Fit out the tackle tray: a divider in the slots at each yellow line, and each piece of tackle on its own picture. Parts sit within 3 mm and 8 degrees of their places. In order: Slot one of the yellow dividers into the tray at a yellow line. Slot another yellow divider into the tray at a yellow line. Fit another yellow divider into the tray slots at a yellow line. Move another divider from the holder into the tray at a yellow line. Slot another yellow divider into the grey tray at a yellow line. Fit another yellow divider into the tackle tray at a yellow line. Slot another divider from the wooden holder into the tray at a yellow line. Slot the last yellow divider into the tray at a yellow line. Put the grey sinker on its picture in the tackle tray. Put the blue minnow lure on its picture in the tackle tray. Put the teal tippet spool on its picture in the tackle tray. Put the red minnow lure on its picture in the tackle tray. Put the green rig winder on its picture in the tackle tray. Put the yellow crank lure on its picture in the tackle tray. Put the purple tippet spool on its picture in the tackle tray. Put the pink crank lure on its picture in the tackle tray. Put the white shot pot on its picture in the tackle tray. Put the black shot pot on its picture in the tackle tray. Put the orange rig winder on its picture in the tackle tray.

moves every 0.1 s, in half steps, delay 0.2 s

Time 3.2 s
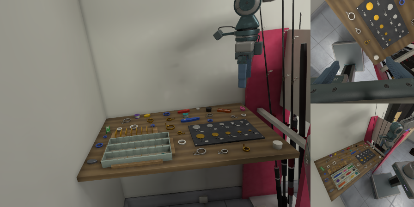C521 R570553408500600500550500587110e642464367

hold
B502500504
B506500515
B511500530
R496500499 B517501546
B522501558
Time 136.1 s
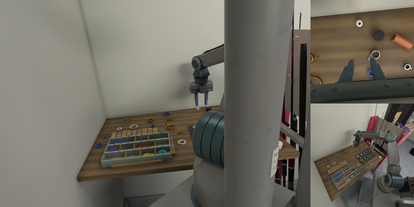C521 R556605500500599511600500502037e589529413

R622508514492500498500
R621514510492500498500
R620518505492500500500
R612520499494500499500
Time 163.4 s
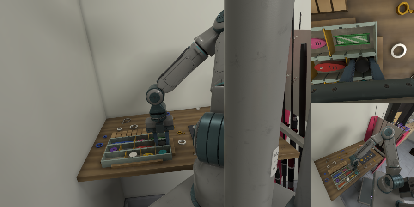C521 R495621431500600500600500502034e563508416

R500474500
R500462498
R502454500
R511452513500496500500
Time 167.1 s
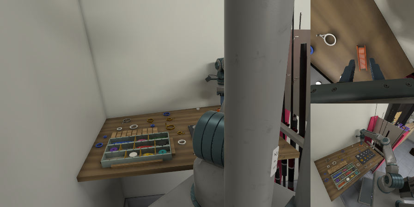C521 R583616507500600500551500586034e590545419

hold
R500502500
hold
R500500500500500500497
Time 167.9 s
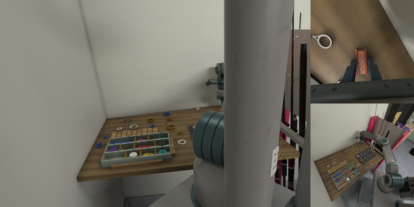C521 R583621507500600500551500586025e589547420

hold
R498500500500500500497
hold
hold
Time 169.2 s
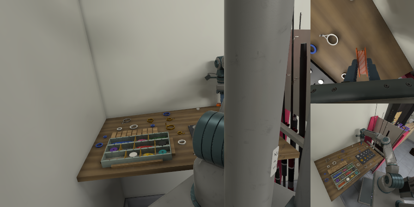C521 R582611506500600500551500586021e589542419

R386488484500486500500
R384496477500486500500
R384500469500488500500
R385498463500488502500
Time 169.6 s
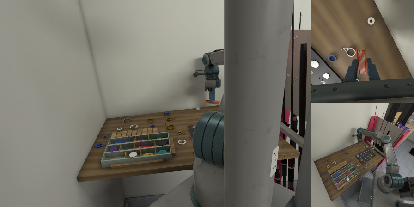C521 R560606504500600500543499590021e584534420

R387498455500486502500
R393500449500486500500
R395500441500488500500
R399498436500488502500
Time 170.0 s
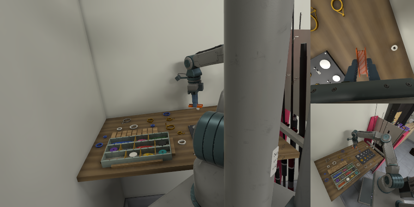C521 R536606495500600500534500594021e580529420

R401498432500488502500
R402500428498488500500
R405500425498490500500
R408500422500490500500
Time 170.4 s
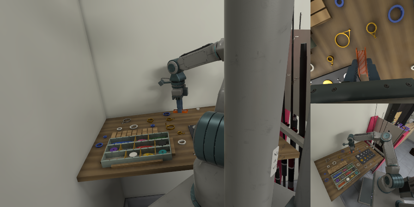C521 R515606481500600501526499597021e575524421

R411498418500490502500
R411498418500490502500
R414500417500490500500
R412500414500490500500
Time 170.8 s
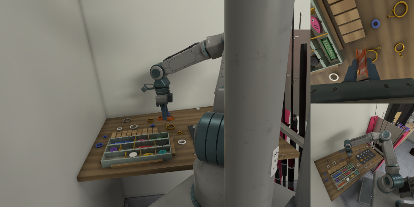C521 R496606464500600500519500598021e567519422

R412500414500488500500
R414500417498488501500
R414502415498490501500
R414508415500490500500
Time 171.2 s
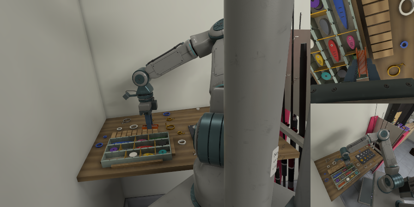C521 R478606446500600501511499599021e555515424

R414514415500490500500
R413518419500490500500
R419518426500492500500
R431518437500492500500
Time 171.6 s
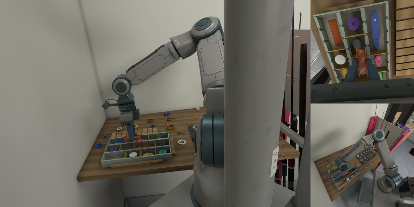C521 R460608428500600500503500600021e538514426

R451516457500494502500
R471512474500496502500
R486506488
hold
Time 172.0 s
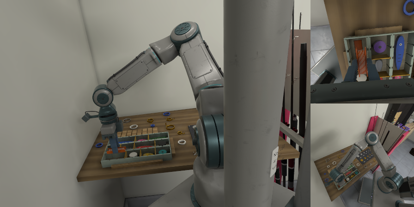C521 R447612416500600500498500600021e526516427

hold
hold
hold
R500504500
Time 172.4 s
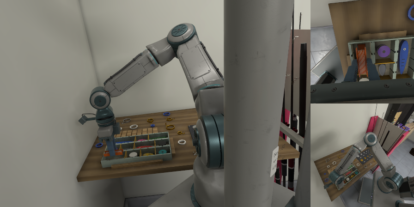C521 R446612415500600500498500600021e525516427

R500512500
R500522500
R500530500
R500532500
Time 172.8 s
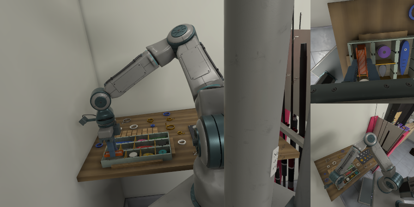C521 R446615416500600500498500600021e525517428

R500528500
R502518500
R500508500500500500503
R500504500
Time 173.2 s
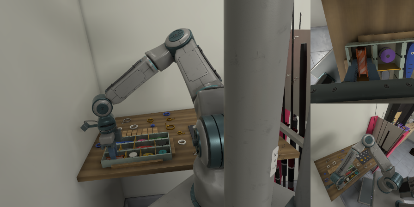C521 R446620416500600500498500600021e523520429

hold
hold
hold
R500488500
R500474500
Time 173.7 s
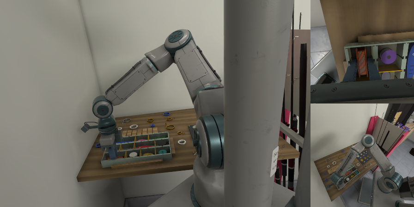C521 R446621416500600500498500600024e523520429

R500460500
R502456500
R511462505
R524468510
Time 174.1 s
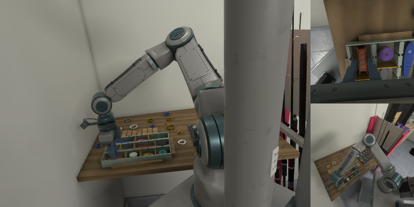C521 R446616415500600500498500600024e524518428

R545458519e558482492
R562442526500500500540e579474482
R573432530500500500540
R577430531498500500540
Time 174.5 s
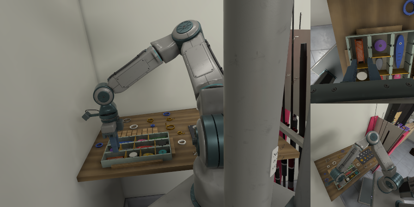C521 R453606418500600500498500600027e536512425

R578430534498500500540
R576430533500500500528
R569436530
R560446525
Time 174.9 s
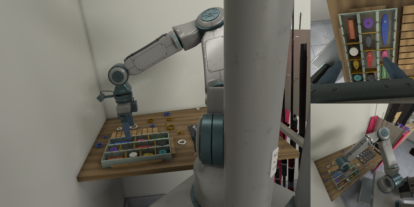C521 R469592426500600500498500600110e555505417

R543462519
R526478511
R511490505
Re503504503
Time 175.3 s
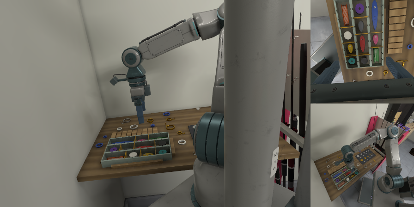C521 R479582430499600500498500600110e564503411

hold
hold
hold
hold
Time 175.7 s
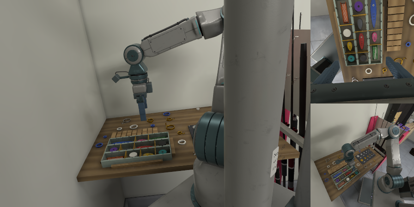C521 R481581431500600500498500600110e565503411

hold
hold
hold
hold
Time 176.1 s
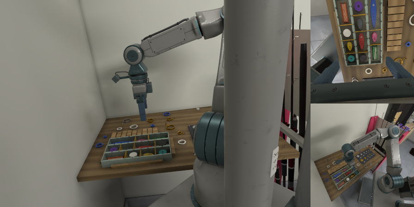C521 R481581430500600500498500600110e565503411

hold
hold
hold
hold
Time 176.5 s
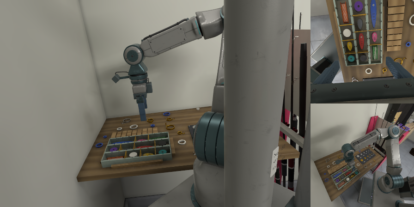C521 R481581430500600500498500600110e565503411

done
